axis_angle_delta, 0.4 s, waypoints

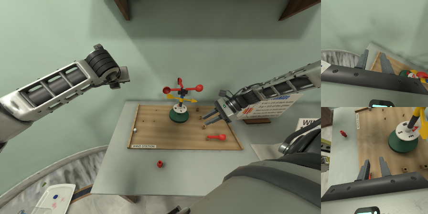R 331 -399 127, 28 62 -73, 91 -42 0, 28. L 590 -51 300, 75 -14 -65, -17 -98 0, 35. Base. Head -26 43. Camera 115 -36 547, 66 -32 -68, -43 -90 0

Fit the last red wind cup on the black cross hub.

right position: -5.6 -1.9 -5.8; rotation: -0.34 0.34 -0.87 1.6
left position: 0.0 0.0 0.1
base: 0.0 0.0 0.0
